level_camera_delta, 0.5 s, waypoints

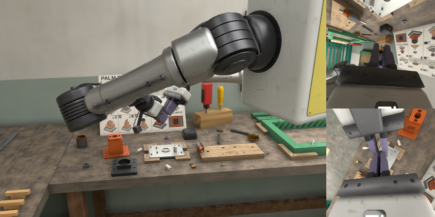R 8 378 1082, -53 71 -47, -67 0 74, 5. L -15 401 1062, 53 71 47, -67 0 75, 13. Base. Camera 564, -1 32 95, 100 2 0

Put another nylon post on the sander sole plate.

R500500500500500500495 L500500500500500500515 B500500500
